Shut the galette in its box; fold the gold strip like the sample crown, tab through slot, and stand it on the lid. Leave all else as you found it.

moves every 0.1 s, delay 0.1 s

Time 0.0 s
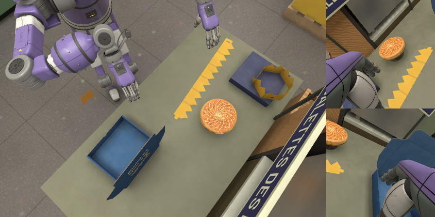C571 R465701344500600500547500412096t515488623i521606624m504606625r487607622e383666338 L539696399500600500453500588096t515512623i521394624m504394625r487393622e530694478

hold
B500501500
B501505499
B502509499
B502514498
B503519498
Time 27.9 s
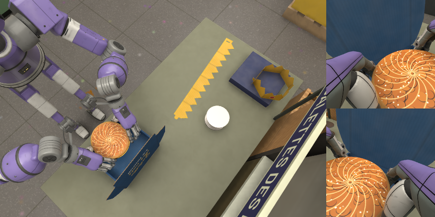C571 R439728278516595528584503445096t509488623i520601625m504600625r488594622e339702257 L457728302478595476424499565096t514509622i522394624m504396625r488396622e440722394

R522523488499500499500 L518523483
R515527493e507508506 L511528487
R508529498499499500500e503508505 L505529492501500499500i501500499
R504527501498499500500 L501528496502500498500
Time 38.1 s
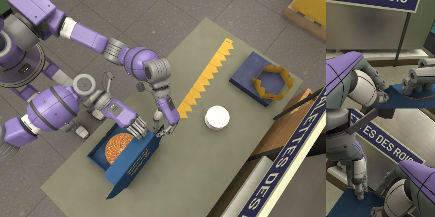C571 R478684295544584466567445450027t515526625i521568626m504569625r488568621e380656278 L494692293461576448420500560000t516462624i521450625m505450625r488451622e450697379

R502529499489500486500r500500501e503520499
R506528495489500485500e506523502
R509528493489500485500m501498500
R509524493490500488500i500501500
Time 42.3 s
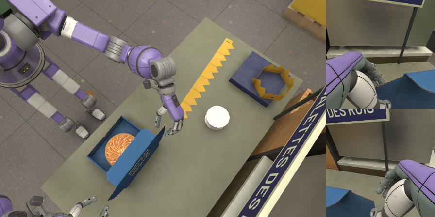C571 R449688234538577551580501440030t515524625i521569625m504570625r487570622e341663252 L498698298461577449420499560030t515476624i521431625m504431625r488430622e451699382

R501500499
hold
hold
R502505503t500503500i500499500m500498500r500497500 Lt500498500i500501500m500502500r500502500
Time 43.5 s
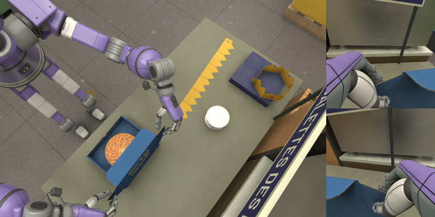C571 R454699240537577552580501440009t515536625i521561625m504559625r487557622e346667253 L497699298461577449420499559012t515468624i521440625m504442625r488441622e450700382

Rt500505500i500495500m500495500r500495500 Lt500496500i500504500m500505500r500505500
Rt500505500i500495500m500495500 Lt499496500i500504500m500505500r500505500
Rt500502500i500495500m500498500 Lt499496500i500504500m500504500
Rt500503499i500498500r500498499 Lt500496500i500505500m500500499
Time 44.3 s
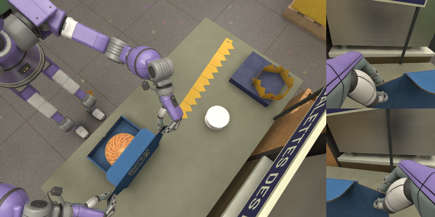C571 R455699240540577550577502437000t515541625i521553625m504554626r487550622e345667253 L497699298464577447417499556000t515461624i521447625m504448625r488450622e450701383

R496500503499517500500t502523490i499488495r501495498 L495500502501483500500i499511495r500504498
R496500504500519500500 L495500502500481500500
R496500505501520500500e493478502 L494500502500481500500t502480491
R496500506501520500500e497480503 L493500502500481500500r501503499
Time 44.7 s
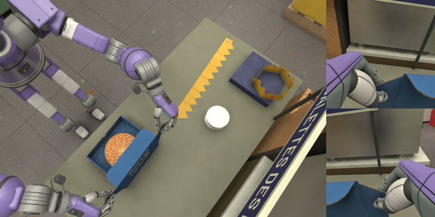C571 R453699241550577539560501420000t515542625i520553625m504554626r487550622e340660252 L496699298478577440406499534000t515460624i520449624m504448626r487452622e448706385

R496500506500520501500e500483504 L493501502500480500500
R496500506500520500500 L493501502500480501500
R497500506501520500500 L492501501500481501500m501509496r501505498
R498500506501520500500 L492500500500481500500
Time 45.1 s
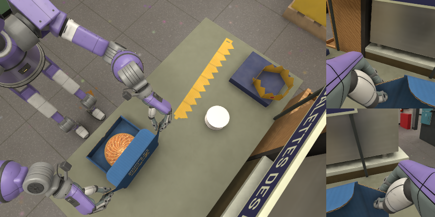C571 R452699243559578523536500407000t515541625i520553625m504554626r487550623e339654253 L494699299495577437400499507000t515461624i520449624m504448626r487451622e446710384

R498500507501520500500i500490496r501494497 L492501499500481500500i500509496m500509495
R499500508500520500500 L493501499500480501500
R499500507500520500500e520493508 L492501499500480501500
R500500508500520500500e522492510 L492501498500480500500
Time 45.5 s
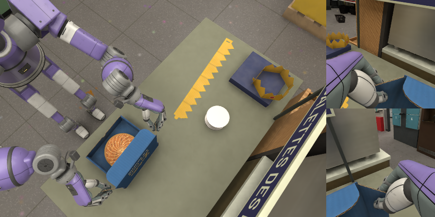C571 R451699245563578506509500400000t515541625i521553625m504554626r487550622e344652255 L491699299513577438402500479000t515461624i520449624m503449625r487452622e443712379

R500500508500520500500e524494511 L492501498500481500500
R501500509501518500500e523497511 L491500497500483500500
R502500510501514500500e520498510 L492500495500486500500
R503500510500509500500e514497508 L492500494500491501500
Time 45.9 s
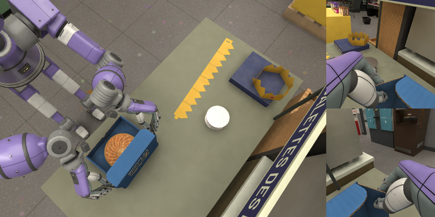C571 R451699248562578489483500402000t515542625i521553625m504554626r487550622e353650259 L488699299529577443411500455000t515461624i520449624m503449625r487452622e440711372

R503500510500505500500 L492500494500495501500
R503500508 L493500495
R503500507t502522490i499487494 L495501495
L497500496
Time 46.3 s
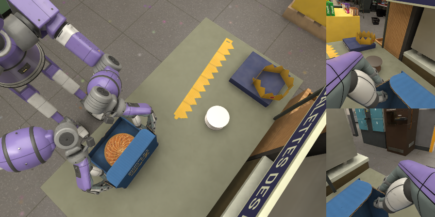C571 R452699251561578484476500403000t516542624i521555626m504553625r487547621e358649262 L486699297532577446414500449000t515460623i520447625m503450625r488455621e438710367

Lt500481492i500512495r500499500
hold
hold
R500500503500496500500t500511496i499493497m500496498r500499500 L497501499500504500500t500490497i500506498m501504499
R499501504501492500500t500499500i500499500m500499500r500501500 L496501500500508500500t500499500i499500500m500501500r500501500
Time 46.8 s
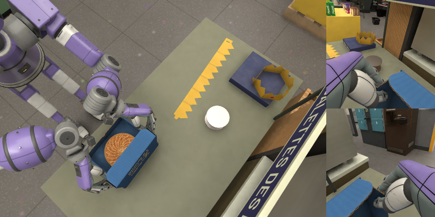C571 R452699251561578484475500403000t516543624i521555625m504553625r487546621e359649262 L486699296533577446414500448000t516460623i521447625m503450625r488455621e438710367

R497501505501486500500i500501500m500501500 L495501502500514500500t500501500i499499500m500499500r500499500e508505518
R496502505501482500500t500499500i500501500m500502500r500503500 L494502503500518500500t499501499i500499499m500498499e510506523
R495502505500480500500t499499500i500501500m500503500r500503500 L494503504500520501500t499502499i500499499m500497499r500497500e508507524
R496502505500480500500t499498500i500501500m500503500r500503500 L495502503500521501500t499503500i500499500m500497500r500497500
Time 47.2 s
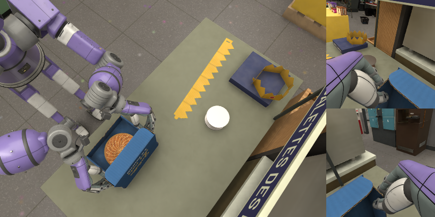C571 R451699253563578495491501400001t517540625i521559626m504554626r488547621e353650259 L484699297524577441407500462001t516462624i520443626m503449625r488454620e440712373

R497502503501479500500t499490500i500505499m500508500r500508500 L497501502500520501500t499510501i500494500m500488501r500489501
R498502501501479500500t499484499i500510498m500511500r500513501e478504492 L498501501500520500500t499514501i500490500m500486501r500484501
R499502500501480500500t499486499i500509498r500511500 L499502501500520500500i501491498r500488500
R499501500501481500500t499494499i500507498m500505500r500511501 L501501502500520500500t500503500i501493499m501495500r500490500
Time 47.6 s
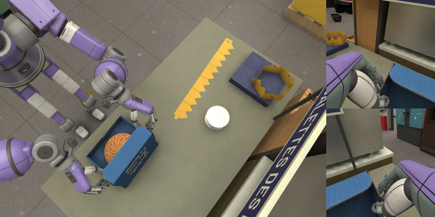C571 R449699255562578513519501402019t516531625i521567626m504562625r487556621e343651255 L481699298506577437400500490020t515471624i520435626m503437625r488443621e442714381

R498500499501480500500t499500500i500502499r500507501 L502500502499520501500r500494500
R498500498500480500500e485503496 L502500502499519501500t500498500i501501500
R499500498500481499500i500496500r500502500 L501500502500519500500i501503500
R500501498501480499500t500501500i500494500 L502500501500519500500i501504500r500499500
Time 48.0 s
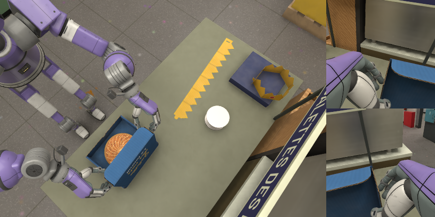C571 R448700255556578530545501411031t515525624i521576624m504567625r487567622e336653253 L481699299488577437402499518030t515474624i521427625m504433625r488433621e444714387

R500501497501480500500i501493500 L503500501500519500500i501505500
R500500496500481500500i501493501 L504500500499519500500i500505500
R501500496500481500500i501494501 L504500500499520500500i500505500
R501500496500480500500 L503499500500520500500
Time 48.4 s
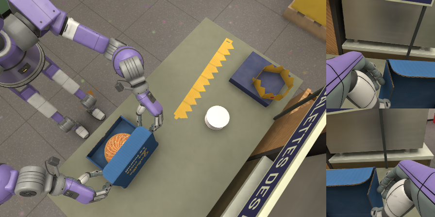C571 R447700254546577544568502426028t515526624i520571625m504567625r487568622e333655252 L482700300472577443410499543027t515474624i521431625m504433625r488432621e446712390

R500500496498480501500i501497500e508516499 L504499501501519499500
R500499494496482501500i501499500e511511499 L506499502503517498500
R499498491493484503500i501500500 L510499504506515494500i501500501
R499498488490486505500i501501500 L513498505508513491500
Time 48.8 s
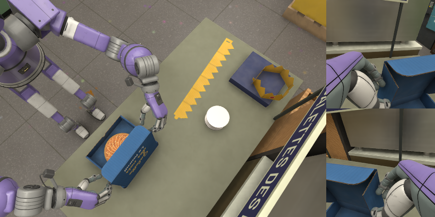C571 R447700252532579553584501446026t515526624i521566625m504567625r487568622e336661251 L483699301459578453425499566025t515474624i521435625m504433625r488432621e449706389

R498498486487487506500i500502500 L514498506509512489500i501499501
R499499485486489506500i500503500 L515498506510511488500i501498500
R501499483486490506500 L516498504510510488500i500499500
R504499483488492505500i499500500 L517499500508508490500
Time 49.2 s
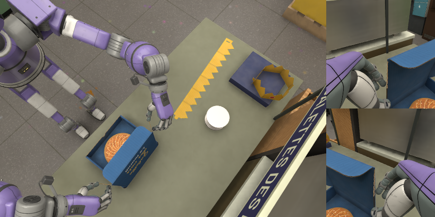C571 R446699246517588543593500463027t515526624i522568625m504567625r487568622e343661253 L489699304464589471438500578026t515474624i522434626m504433625r488432621e452697386

R511499483492494503500i499498500 L519499493505505494500
R518500485496497502500 L520500487502502497500
R518501489i500499500 L516500486
R515500493 L511500489500500499500
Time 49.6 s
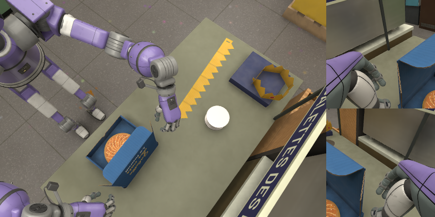C571 R450699239509594534596501471026t515526624i521567625m504567625r487568622e354661257 L497699302470594481445499583026t515474624i522433626m504433625r488432621e453688380

R507500496 L505500494
hold
hold
hold
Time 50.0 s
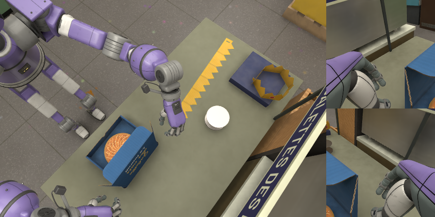C571 R453699237509594533596501471026t515526624i521567625m504567625r487568622e360662260 L500699299471594481445499583026t515474624i522433626m504433625r488432621e453684376

R500500504499500499500 L495500500500500499500
R499499509499500498500 L490500499499500498500
R499499515498500498500 L483500497498499498500
R499500520498499498500e484493493 L479499495498499498500
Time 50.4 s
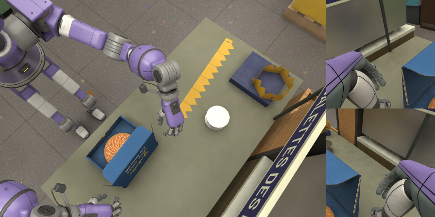C571 R454699239510594532596500471026t515526624i521567625m504567625r487568622e358661258 L498699299473594481445501583026t515474624i522433626m504433625r488432621e453686377

R501500522499499498500 L479500494
R502500520499500498500 L481501493499500499500
R501501519499500498500 L482502493498500498500
R499501519498500497500t501500500 L481502495497500497500
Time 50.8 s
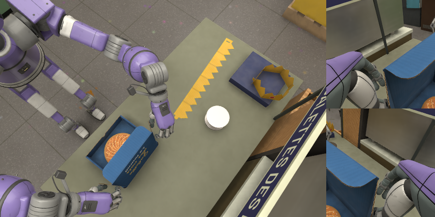C571 R454699247512594530596496472026t514526624i521567625m504567625r487568622e352659256 L490699297475595479444504583026t514474624i522433626m504433625r488432621e452692379

R493503520496500494500 L479503500496500494500t501499500
R487505521494500491500t502501500 L476505506494500492500t502498500i499500499
R479508521492500489500e463492491 L473508513492501489500e495531532
R475511522490500487500t503502500 L472511518490501487500t503497500
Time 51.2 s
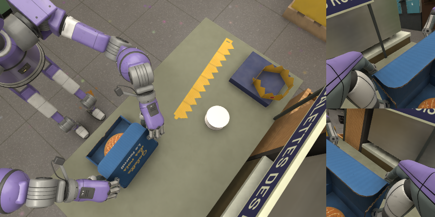C571 R451700254520595525595487472028t514525624i521568625m504567625r487568622e344657253 L482700296483595473444513582028t514476625i521432626m504433625r488432621e450701384

R473514522490500487500 L471515520490501487500
R474517523491499487500t503503501 L473516518490500487500t503497500
R475521521491499487500e465539492 L474520517490500487500e488520522
R476524520490499486500t503503500e467550494 L475523517490500486500i501501500e475532540
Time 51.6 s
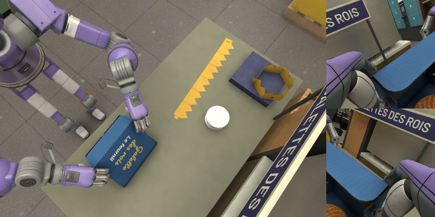C571 R441705262537592511591466475027t514526625i521568625m504567625r487568622e328658250 L471705304501592460449535579027t514475625i520432625m504433625r488432621e446715400

R477528517489500486500i501499501 L477528517489501486500t503497499e468533541
R479528515489500485500 L479528516488500485500e462530541
R481533514490500485500 L481533514489500486500e460529537
R484532512490500486500i500498499 L484532512490500486500
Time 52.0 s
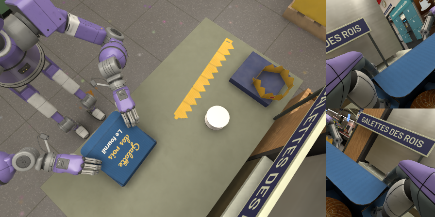C571 R432715269555583499582445483027t515527625i521569626m504567625r487568622e315677249 L462715310519583447459555572027t515474624i521432625m504433625r488432621e434728417

R488529509491501488500t503502499 L487529509492500488500i500502501
R492521506494501491500t503502499i500498499 L492521506494500491500
R496513503497500495500 L496513503497500495500
Li499502500
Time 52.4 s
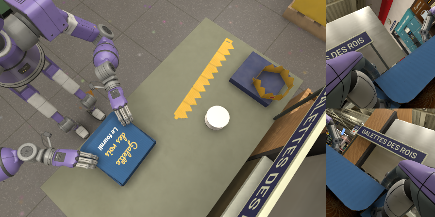C571 R427725273569572490571430491027t515526625i522567625m504567625r487568622e308692253 L457725314532571437469570565027t515474624i521432626m504432625r488432621e419736427

Ri499498500
hold
R501502498t503502499i499501500m500502500r500502500 Li500500499m500499500r500499500
R499501495t503500499i500503500m500503500r500503500 L504501502t503504500i500494499m500493500r500493500
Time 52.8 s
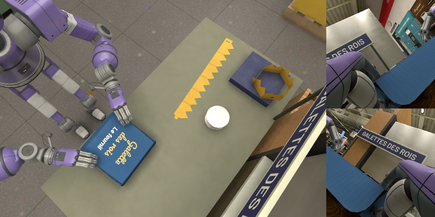C571 R427726274570571489570429492027t515525624i521567625m504567625r487568622e308694253 L456726314533570437471571564027t515474624i521433626m504432625r488432621e417736428

R496500492 L506501505t503510500i500488499m500489500r500489500
R492499486t502499500i500502500 L510499511t502511500i500488499
R489498482 L513498516t501510500i500494500
R487496479500501500500t500499500 L515498518i500500501m500499500
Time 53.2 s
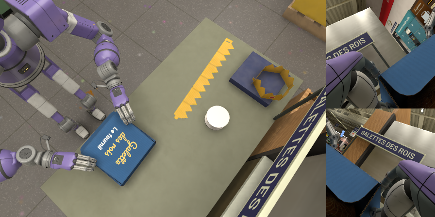C571 R425726270570571489570429491031t517524624i521570625m504570626r487571622e305693254 L459726317532571437470571564047t517484624i521421625m504422625r488422621e419735430

R488494479t498499501 L515498518t498501500
R494482479500504502500 L517498513504500503500t498498500
R501468481501507503500e501476495 L519497507510500505500
R509453482502510504500t499500500e509470492 L523497500515501507500
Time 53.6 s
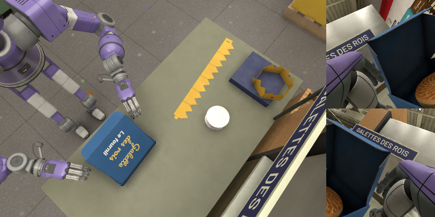C571 R421721261568572487571430488032t516523625i521571625m504570626r487571622e299689254 L466725323531574440469568567049t516486624i521422626m504422625r488421621e423728438

R513447483503512506500 L524498496518501509500
R515444485503513506500 L525497493520500510500
R515446489503513506500 L524497493521500510500
R520454503503512506500 L524497492521501510500
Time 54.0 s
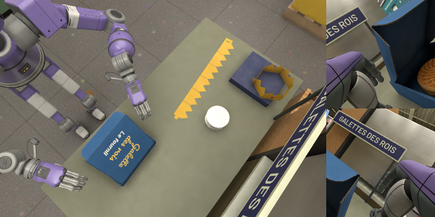C571 R426699254560577479572436474032t515523625i521571625m504570626r487571622e305677251 L475725322520590461462544582048t515485624i521422626m504422625r488421621e438716432

R525466521503512506500e552479495 L524497492521501510500
R529479537503512506500e564480499 L525498491520501510500
R530486547502511505500e570481505 L525500489518501509500
R529494552502509504500e570487511 L527506482513500506500
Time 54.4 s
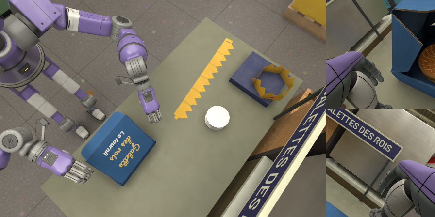C571 R436687264549583473572444459032t515523625i521571625m504570626r487571622e325668249 L485725320505599489459512591048t515485624i521422626m504422625r488421621e449707415

R526501556501507503500e568491517 L531513474509500504500
R524505555501505502500e564495523 L530520469
R523506556501504502500e561497528 L526523466
R520511555501503502500e555499531 L515525472
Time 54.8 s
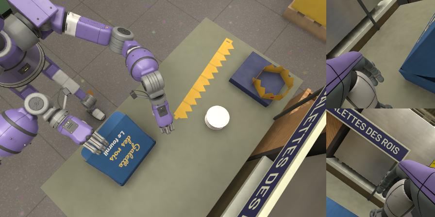C571 R446687286543585470570448451032t515523625i521571625m504570626r487571622e353664256 L496731310499600500460499591048t515485624i521422626m504422625r488421621e453701396

R519512554e550502534 L506518479
R514515543500501500500e537504528 L500513490
R510512532e526504522 L500505496
R505508518e513504511
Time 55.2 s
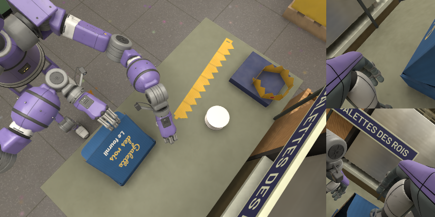C571 R453692306541586470569449449032t515523625i521571625m504570626r487571622e373664269 L499738302500600500459500591048t515485624i521422626m504422625r488421621e451701386

hold
hold
hold
R501500499502500503500 L499501501
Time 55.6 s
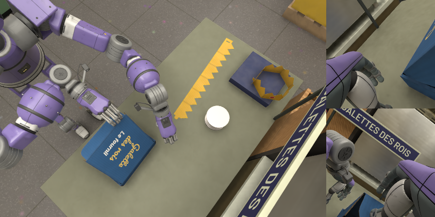C571 R454694309541586470569449449032t515523625i521571625m504570626r487571622e377665272 L499738302500600500459500591048t515485624i521422626m504422625r488421621e451702386

R502500499504500506500 L498501501
R503500497507500510500 L496501501
R504500497509500513500 L494501501
R505500496511500514500 L494502502
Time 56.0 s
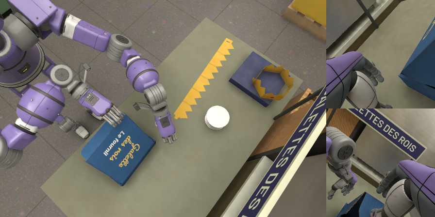C571 R454694309532592476574460446032t515523625i521571625m504570626r487571622e377665272 L498738303500600500459500591048t515485624i521422626m504422625r488421621e450702387

R506500497511501515500 L494502501
R506501497511501515500 L492503498501501500500
R505502497511500515500e504495505 L489503494
R502506498511500514500 L486504489
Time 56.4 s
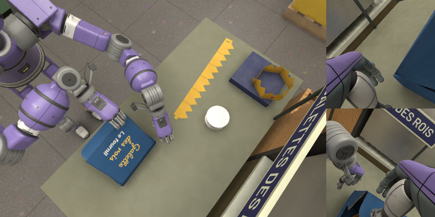C571 R456695308511599491579485441032t515523625i521571625m504570626r487571622e378665274 L495739302500600500460500592048t515485624i521422626m504422625r488421621e450704388

R500510500510500513500 L483505486
R494518504506500507500 L483506488
R489522508501500500500 L485504492
R483526512495500493500 L489502497
